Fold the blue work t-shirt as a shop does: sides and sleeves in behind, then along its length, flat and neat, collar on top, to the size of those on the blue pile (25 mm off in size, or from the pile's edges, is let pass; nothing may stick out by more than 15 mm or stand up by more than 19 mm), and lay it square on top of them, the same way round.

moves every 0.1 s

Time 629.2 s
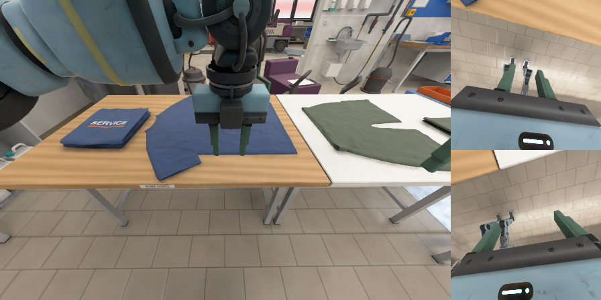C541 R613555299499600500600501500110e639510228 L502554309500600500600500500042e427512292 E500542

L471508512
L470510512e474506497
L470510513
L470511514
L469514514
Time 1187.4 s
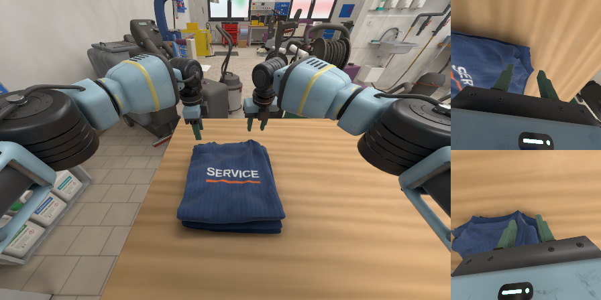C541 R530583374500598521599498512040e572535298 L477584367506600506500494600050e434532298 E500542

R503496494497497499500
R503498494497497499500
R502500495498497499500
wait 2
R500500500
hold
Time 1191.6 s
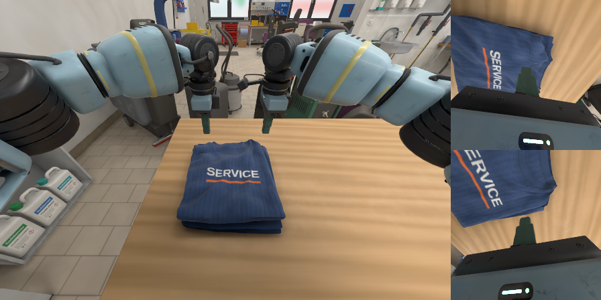C541 R532571350501600500501500600000e585528295 L486571351500600500500500600000e432522296 E500542

R499500478 L499500479
R500500476 L500500477
R500501475e516497494 L500500475
R500501475 L500500475
R500500477 L500500477
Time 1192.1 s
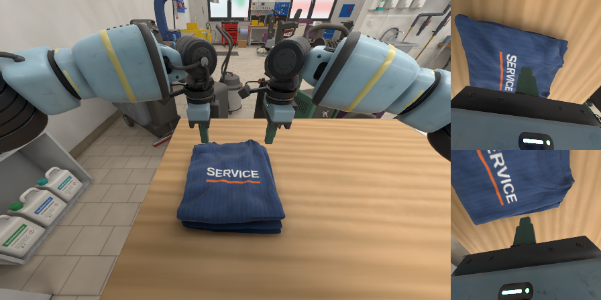C541 R532571338501600500501500600000e594528292 L486571338500600500500500600000e422520294 E500542

R499500480 L500500481
R499500484 L500500485500501500500
R500500491 L500500491
hold
hold
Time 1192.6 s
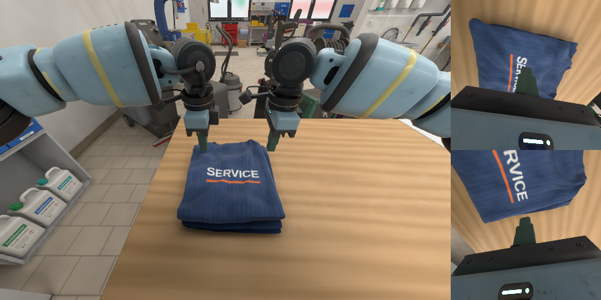C541 R532571331500600500501500600000e598528291 L486571331500600500501500600000e419519293 E500542

hold
hold
R500500493 L500501494
R500500486 L500501487
R500501481 L500500481
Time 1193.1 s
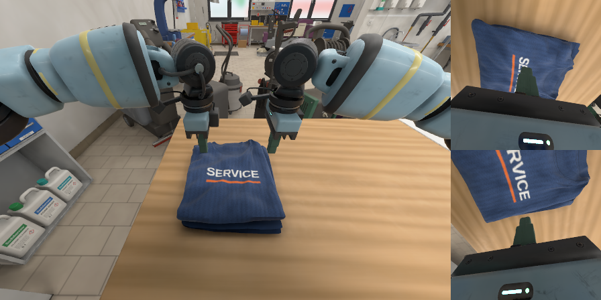C541 R532571328501600500501500600000e599528290 L486571328500600500501500600000e418519292 E500542

R500501478500500501500 L500500478
R500501476 L500501476
R500501475e510497494 L500501475
R499501475 L500501476
R500501477 L500501477500499500500
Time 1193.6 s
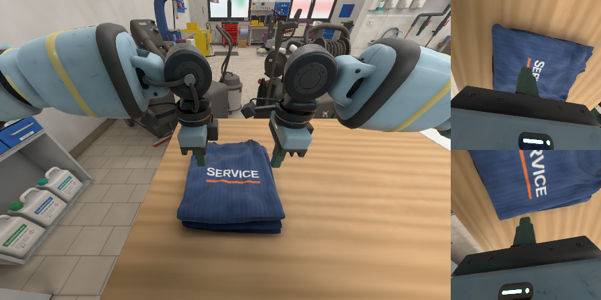C541 R532572315500600500501500600000e604528287 L486572316500600500501500600000e413518291 E500542

R500501480 L500501480
R500501484 L500501484
R500500491 L500501491
R500500497 L500500497
hold
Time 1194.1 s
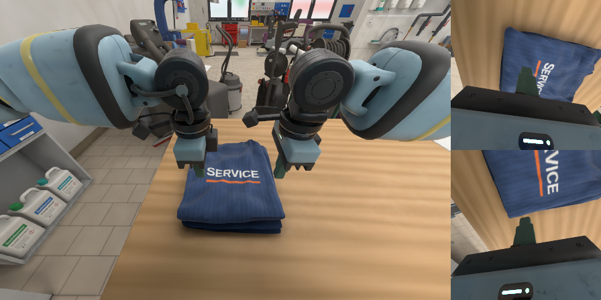C541 R532572308500600500501500600000e606528286 L486572309500600500500500600000e411517290 E500542

hold
R495504498 L497504498
R490507496 L493508496
R487510496 L489511495
R486512495 L488513495
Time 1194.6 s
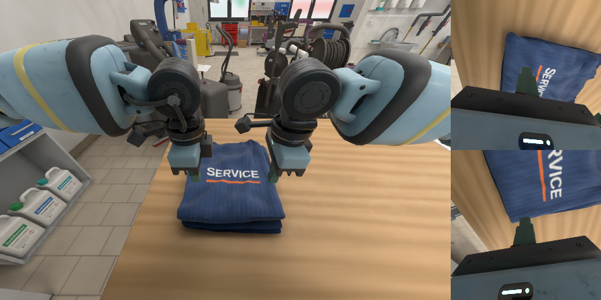C541 R528575307500600500501500600000e604529288 L483576307500600500500500600000e408518289 E500542

R485515494 L489515495
R486517495 L489517495
R487518496e490505506 L490518495e492507498
R489519496e491505505 L491519495499500500500e493505498
R491520496 L493520497e493508499
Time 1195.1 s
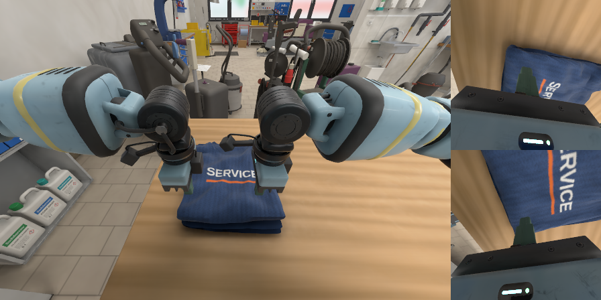C541 R521585304500600500501500600000e598533291 L477585304500600499500501600000e403522288 E500542

R492522497 L494521498
R495523498 L496522498
R497522499 L498521499
R499521499 L500520500
R500519500 L500518500
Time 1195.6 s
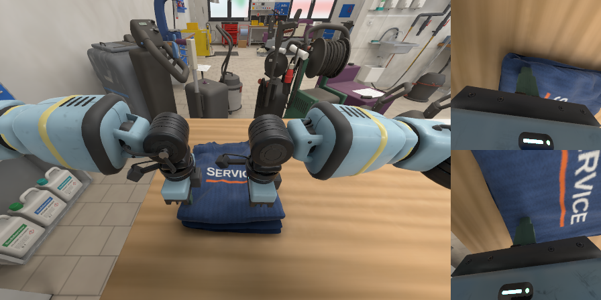C541 R519597303500600500501500600000e596539293 L476596304500600499500501600000e401528289 E500542

R500516500 L500515500
R500513500 L500513500
R500508500 L500508500
hold
hold
R500502500499500500500
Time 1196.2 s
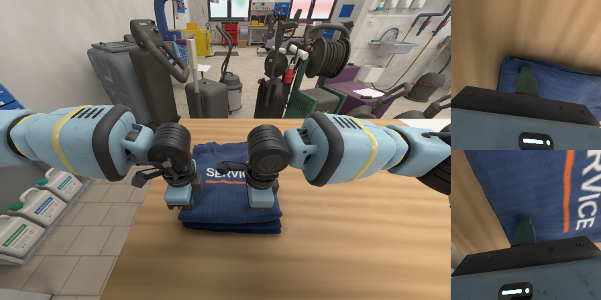C541 R519601303500600500501500600000e596542293 L476601304500600499500501600000e401531290 E500542

hold
hold
hold
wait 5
R500492500 L500492500
R500483500e501487499 L500484500
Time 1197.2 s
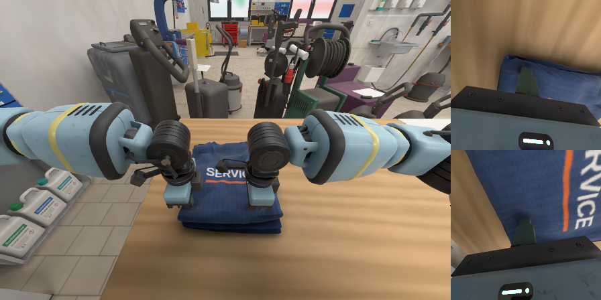C541 R519598303500600500501500600000e596542293 L476598304500600499500501600000e401531289 E500542

R501479500 L500479499
R500478499 L500478499
R500481498 L500481499501501500500
R499483497 L500485498
R500490492 L499491492
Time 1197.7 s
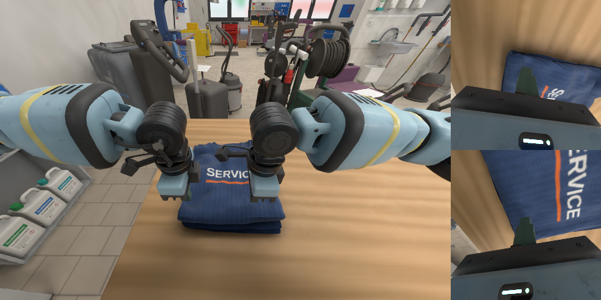C541 R519589302500600500501500600000e596536293 L476589303500600500501500600000e400526288 E500542

R499497486 L498497486
R499502484 L498502484e498495497
R498506485 L498506485e497499498
R499514491 L499513490e500506501
R499521497 L500520497e502509503
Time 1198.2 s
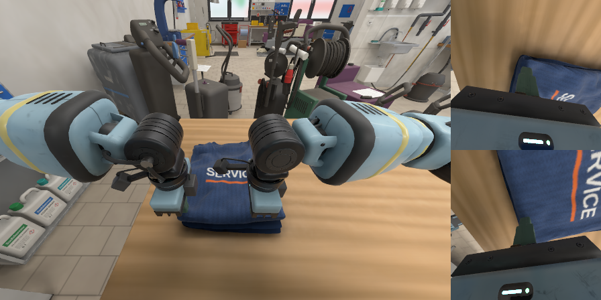C541 R518593296500600500501500600000e596537293 L475593296500600500501500600000e399526287 E500542

R500522499500500499500 L500522500
R501519500 L500519500
R500516500e501505500 L500516500
R500513500 L500513500
R500508500 L500508500
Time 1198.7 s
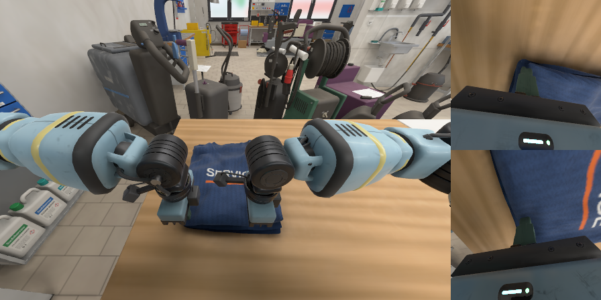C541 R518602296501600500501500600000e596542293 L475602296500600500501500600000e399531289 E500542

hold
hold
hold
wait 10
R501493500 L500492500
R501484500 L500484500
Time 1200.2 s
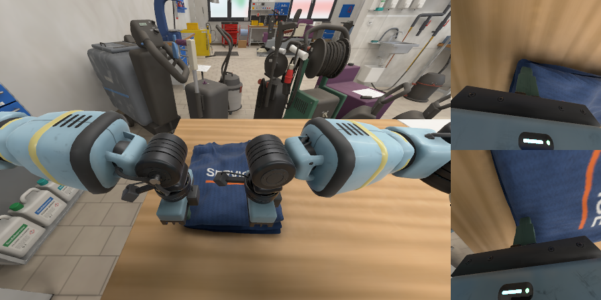C541 R519600296501600500501500600000e596541293 L475600296500600500501500600000e399530288 E500542

R501479500 L501479500
R501477501500500501500 L502478500
R502479500 L502480500499499501500
R504483500 L504483501
R508490500 L507490500
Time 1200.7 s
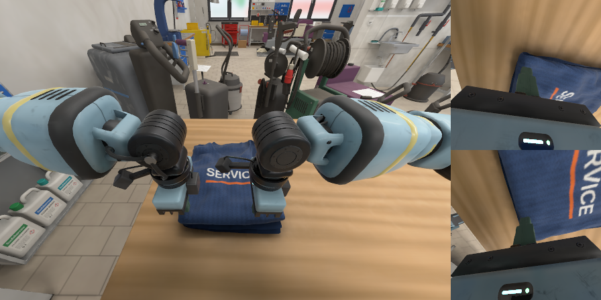C541 R520589296500600500501500600000e598536292 L476590296499600499500501600000e400525288 E500542

R512496500 L512495500
R521499501 L520498500
R528501500 L527500500
R526503500e523500487 L525504500e524498509
R518506500 L518507500
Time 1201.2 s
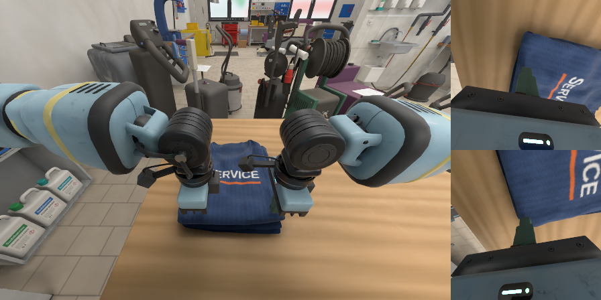C541 R532589296500600500501500600000e608536286 L487589296499600499500501600000e410523292 E500542

R509513500 L509514500
R504520500 L503520500
R502522500 L500522500
R500520500 L500519500
R499516500 L500516500
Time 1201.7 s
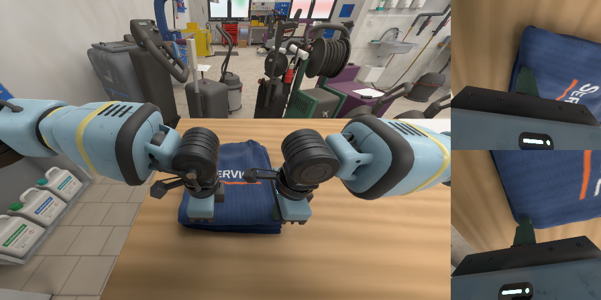C541 R533599296500600500501500600000e611541285 L489599296499600499500501600000e413528294 E500542

R500513500 L500513500
R500508500 L500508500
hold
hold
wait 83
R500503500 L500503500
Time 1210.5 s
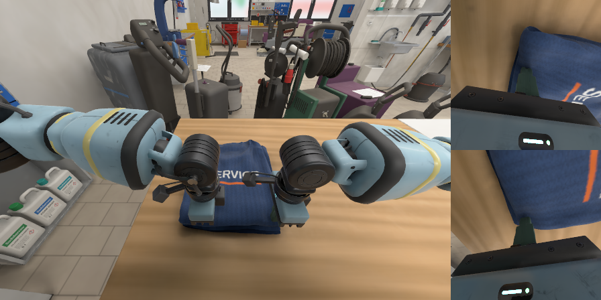C541 R533601296500600500501500600000e611543285 L489601296499600500500500600000e414530294 E500542

R500504500 L500504500
R500504500 L500505500
R500504500 L499505500
L499504500
hold
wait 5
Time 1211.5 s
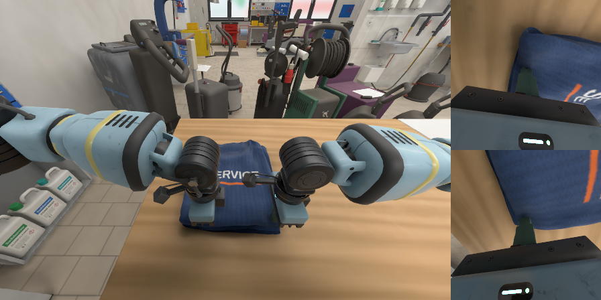C541 R533602296500600500501500600000e611543285 L489602296499600500500500600000e414531295 E500542

R500497500499500501500 L500496500500500499500
R500491500499500503500 L500488500500500498500
R500487500500500504500 L500484500500500497500
R500486500500500505500e509493493 L501482500500500497500e494489495
R500485501500500506500e511494492 L501481500500500497500
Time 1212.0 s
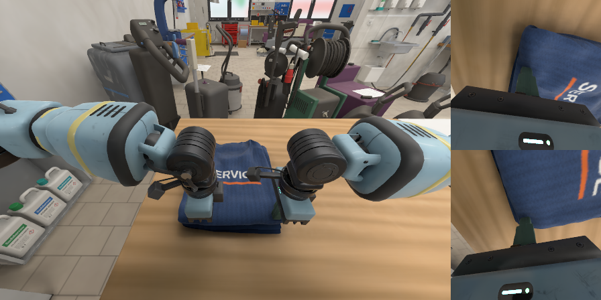C541 R533597296494600500501500600000e614541283 L489596296503600500500500600000e412528293 E500542

R500485501500500506500e511496492 L501482500500501497500
R500486501500500507500e511497491 L501485500499501496500
R500487501500500507500 L502487500500500496500
R500489502500500507500 L504492500500500497500
R500492502500500507500 L509496500500500498500
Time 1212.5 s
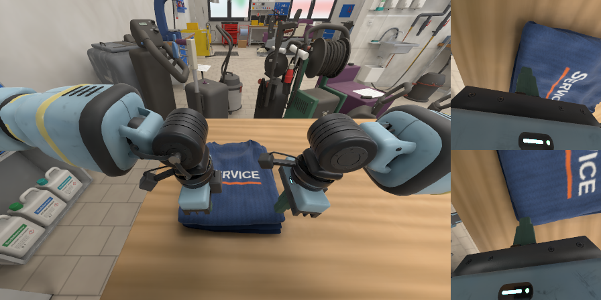C541 R533590296481598500501500600000e619540278 L490589296509600500501500600000e409525291 E500542

R500495505500500506500 L520499500
R500498509500500505500 L529501499
R499499519 L526505499
R498502527 L518510500
R497510522 L508517501500500499500
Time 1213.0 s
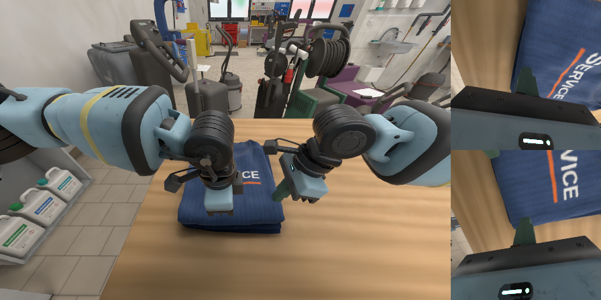C541 R533588304474597500500500600000e620542278 L502591295510600500501500600000e419526295 E500542

R499518511 L503522500
R500520503 L501522500
R501520501e501506499 L500519500
R500518500 L499517500
R500515500 L500514500
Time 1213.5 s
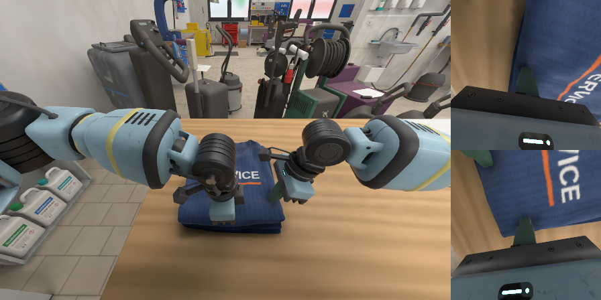C541 R533599307474597500501500600000e619546279 L503601296511599500501500600000e421532296 E500542

R500510500 L500509499
hold
hold
hold
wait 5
R500496500500500498500 L499495500500500502500
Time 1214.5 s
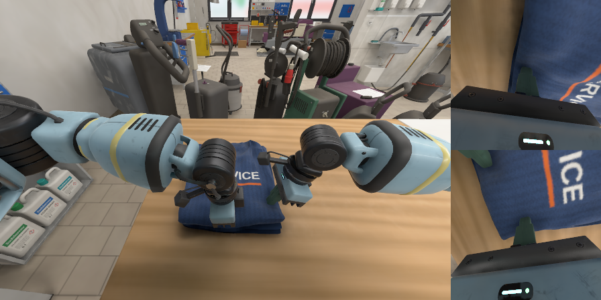C541 R533601307475597500501500600000e619547279 L503603296511599500501500600000e421534297 E500542

R501491500500500497500 L499487500
R501488500500500496500e498496503 L499482500500500503500e503485498
R501487499500500495500e493489506 L498481500499500503500e504485499
R500487499500500494500 L498480500500500503500e504486498
R499486500500500494500 L497480501500500504500e504487498
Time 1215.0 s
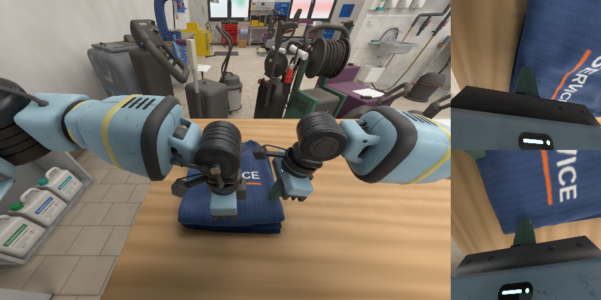C541 R533594307484599500500500600000e616543281 L502594296505600500501500600000e422528296 E500542

R499487499499500493500 L496483501500500504500e504489498
R499489499499500493500 L495488500500500504500e502491498
R498489499500500493500 L493492500500500503500e497493498
R497493498500500493500 L488497500500500502500e492495497
R495496497500500493500 L478499501
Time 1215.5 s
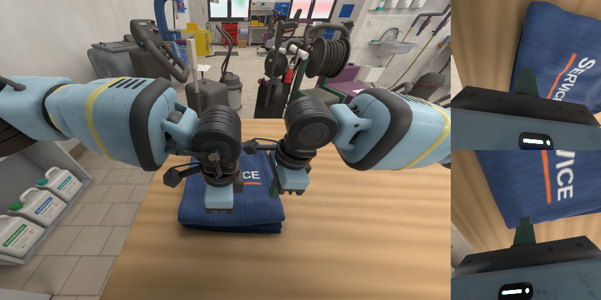C541 R532588306496600499501501600000e610536285 L497588296500600500501500600000e422522294 E500542

R492498494500500495500 L469500502
R484498486 L463500502
R478500479500500499500 L463501502
R479502479 L469502502
R483505483 L477506501
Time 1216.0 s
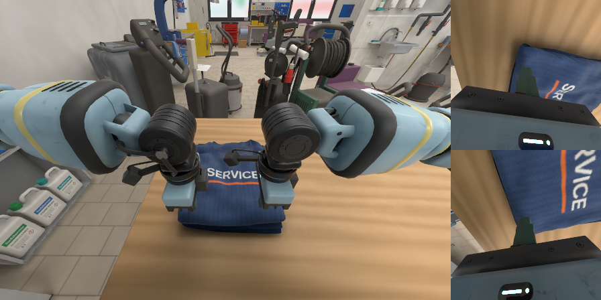C541 R523588298500600500501500600000e601535290 L480588297500600500501500600000e404523289 E500542

R490514490 L486515501
R496522495e497509502 L493523500
R499524499e499510501 L498524500
R500522500 L500521501
R500520500 L500520500
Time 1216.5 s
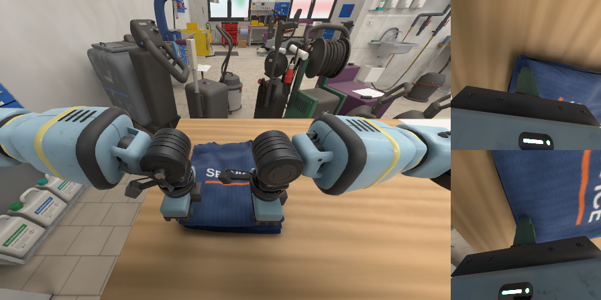C541 R521600296500600500501500600000e598540292 L477600297500600500501500600000e401530289 E500542

R500514500 L500515500
R500509500 L500510500
hold
hold
hold
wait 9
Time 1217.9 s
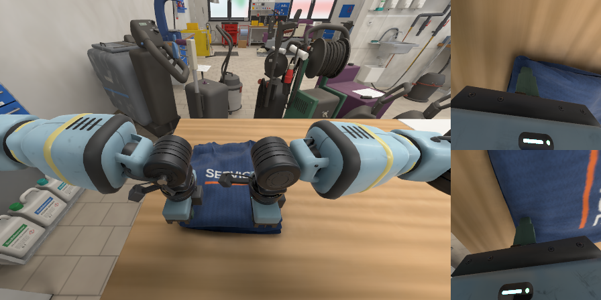C541 R521602296500600500501500600000e598542292 L477603297500600500501500600000e401532290 E500542

R500495500499500501500 L500494500
R500488500e502497499 L500486500e499489498
R501483501500499502500e506490497 L501481501500500499500
R501481501500499503500 L502478501500500498500
R501480502500500503500 L502478501500500498500
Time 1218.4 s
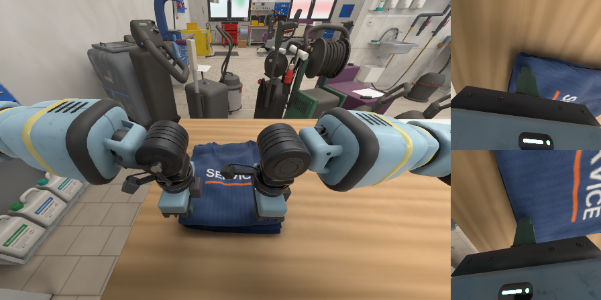C541 R521595296497600500500500600000e600539291 L477594297502600500501500600000e400528288 E500542

R502482502500500503500 L502481502500500498500
R503485504500500504500 L502485504499500498500
R504490505500500504500 L504491505499500498500
R507495510 L510496510
R510499516 L516499516
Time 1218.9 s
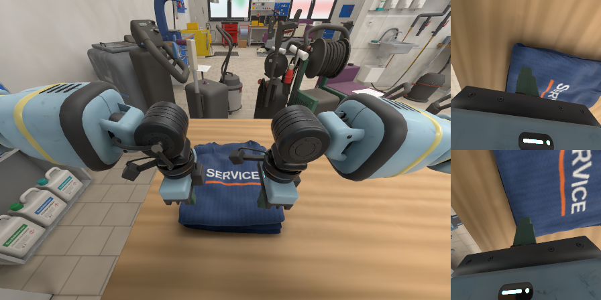C541 R524589300491600500500500600000e605537289 L480589301505600499501501600000e401526288 E500542

R515500524 L520500522
R518500529 L523501524
R517500528 L520503521
R515502523 L515506515
R510510516 L508514509
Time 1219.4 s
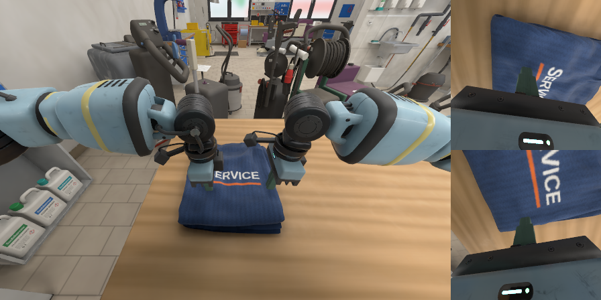C541 R532590313491600499500501600000e609539286 L490591311504600499501501600000e412527293 E500542

R505519509e503507499 L504522504
R502522504e501507500 L501523502e503508503
R501520501 L500521500
R500517500 L500517500
R500516499 L500516499
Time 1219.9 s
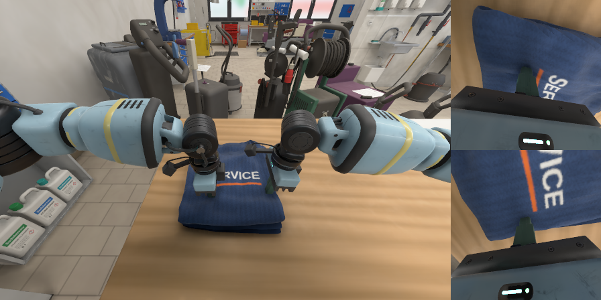C541 R533600315491600499500501600000e610543286 L491601312505600499501501600000e414532295 E500542

R500509500 L500509500
hold
hold
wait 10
R500494500500500499500 L499494500
R500487500500500498500 L499485500500500501500
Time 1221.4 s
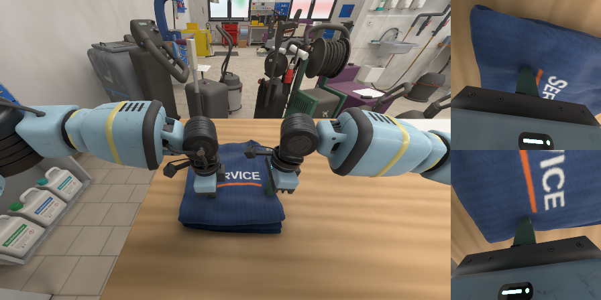C541 R533600315492600500500500600000e610544286 L491601312505600500501500600000e414532295 E500542

R500482501500500497500 L499480500500500502500
R499481501500500497500 L500478501
R499481502500500497500 L500479502500500501500
R499483503500501497500 L499482502500500502500
R498488504500501497500 L498487504500500502500
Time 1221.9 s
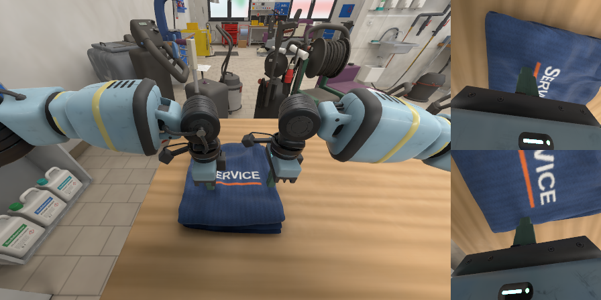C541 R533590315497600500501500600000e607538287 L491590313502600500501500600000e415527294 E500542

R497493506500500497500 L497493507500499502500
R494497515e488493506 L492497515
R492499525 L487500523
R491500529 L486502525
R491503528 L489505520
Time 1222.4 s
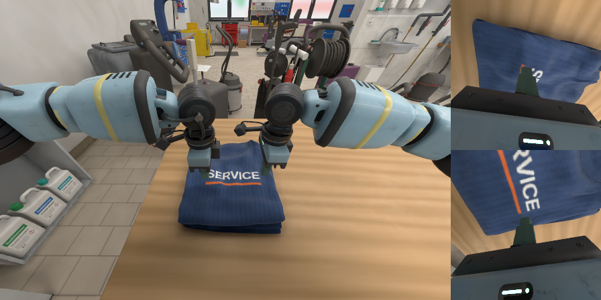C541 R529589325500600499501501600000e599536291 L486589322500600500500500600000e414527294 E500542

R494510520 L494513512
R497518511 L497522505
R499521504 L499524502
R499521501 L500521500e500507501
R500519500 L501517500
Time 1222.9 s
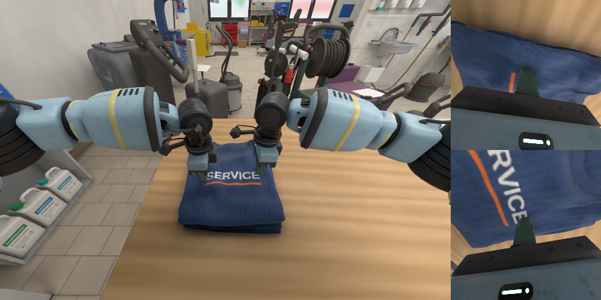C541 R527597331500600500501500600000e595541293 L484599325500600500500500600000e414532294 E500542

R500515500 L501514500
R500509500 L500510500
hold
hold
hold
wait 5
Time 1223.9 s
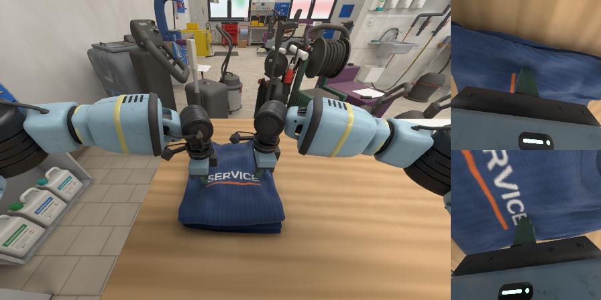C541 R527601331500600500501500600000e595543293 L484602325500600500500500600000e414533295 E500542

R500493500 L500495500
R500486501500500501500e502490499 L500487500499501499500
R500481501 L500482500
R500480501500500501500 L500480500500500498500
R501480502500500502500 L501479501
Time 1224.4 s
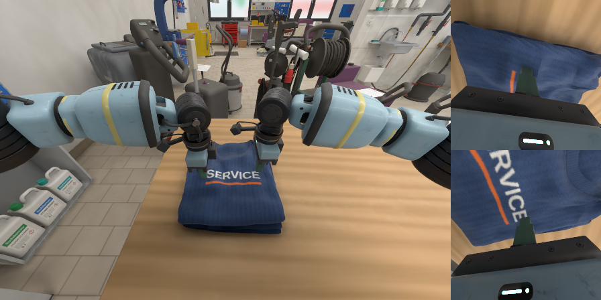C541 R527592331498600500501500600000e596539293 L484593325502600500501500600000e413530294 E500542

R501483503500500502500 L500482502500500498500
R502489505500500502500 L501487503500500498500
R502494508 L501492506500500498500
R504497517500500501500 L505497514
R505499526 L508500522
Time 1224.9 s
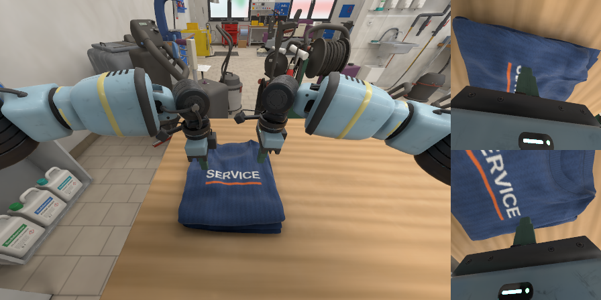C541 R529588337495600500501500600000e596538293 L486588330505600500501500600000e414529294 E500542

R506501529 L509503523
R506502526e489499504 L507506519
R504509518e492501503 L504513511
R502516510 L502520505
R501520504 L500523502500500500500
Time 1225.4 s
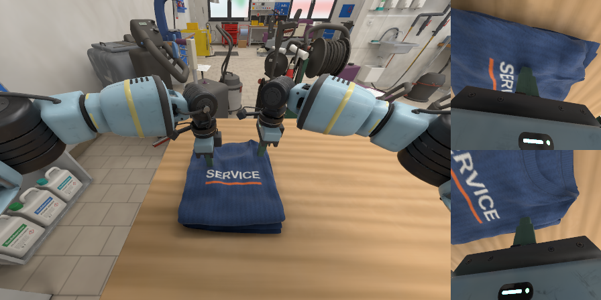C541 R531592347495600500500500600000e591539295 L489595337505600500501500600000e420532296 E500542

R501519501 L500521500e501506501
R500517500 L500517500e501506501
R500514500 L500513500e501506501
R502509500 L500509499
R504503500
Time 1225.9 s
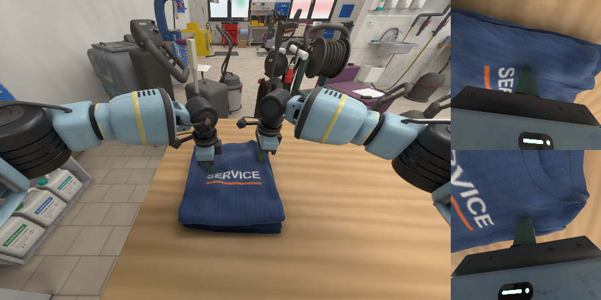C541 R531600347495600500501500600000e591543295 L489601337505600500501500600000e421536297 E500542

R505501500
R505500500
R505500500
R504500500
hold
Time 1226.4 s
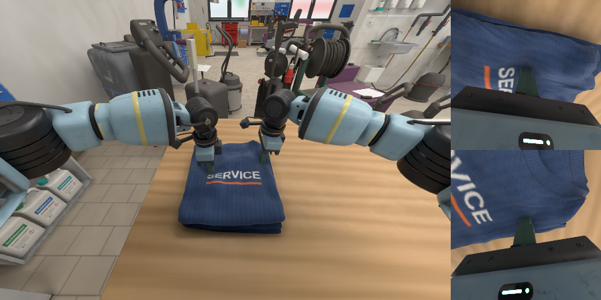C541 R534600347495600500501500600000e593543294 L489601337505600500501500600000e421536297 E500542

hold
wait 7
R501494501 L499494500
R501488501500500499500 L499486500500500501500
R500483501500500498500 L499481501500500502500
R499482501500500498500 L500480501500500502500
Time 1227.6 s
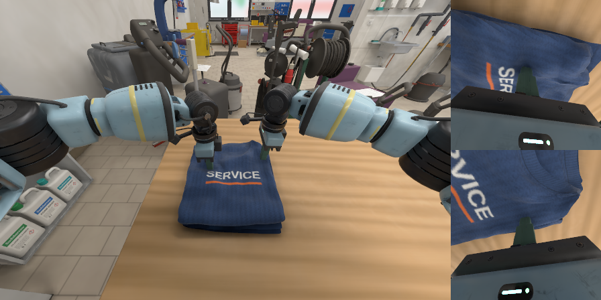C541 R534595347497600500501500600000e593541294 L488597337504600500501500600000e421533296 E500542

R499483502500500498500 L499480501500500502500
R500485502500500498500 L499482501500500502500
R499490504500500498500 L498487503
R498495507 L497493505500500501500
R495498516 L490498513
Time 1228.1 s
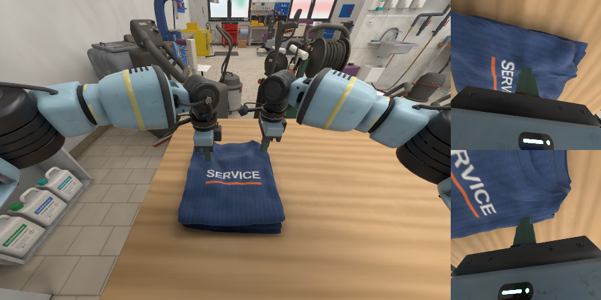C541 R533589349500600500501500600000e589538295 L487589338501600500501500600000e422529296 E500542

R493499524 L484500520500500501500
R493501525 L482502520
R495502521e475498506 L485504516
R497510514 L491512510
R499517508 L497520505
